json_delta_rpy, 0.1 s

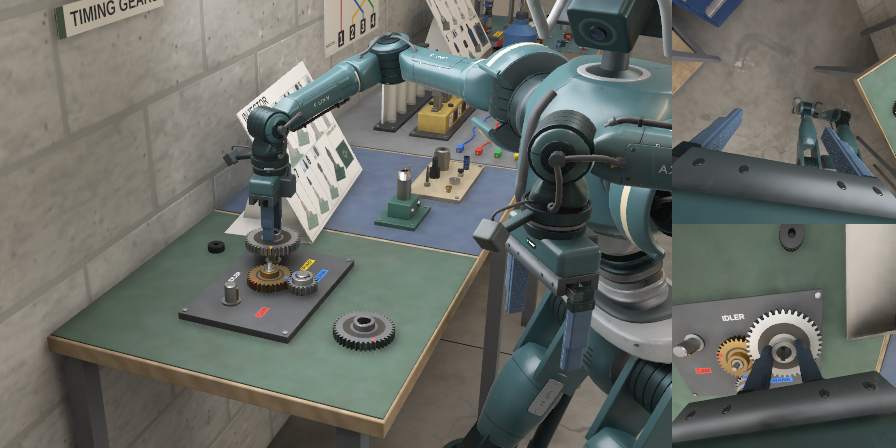R 446 -409 80, 0 1 -100, -54 -84 -1, 31. L 318 344 287, 0 0 -100, 0 -100 0, 110. Base. Camera 767 1049 789, -27 -87 -42, -96 29 0

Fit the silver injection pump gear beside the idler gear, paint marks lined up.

{"right": {"position": {"x": -0.1, "y": 0.1, "z": -2.2}, "grip": 0.00}}
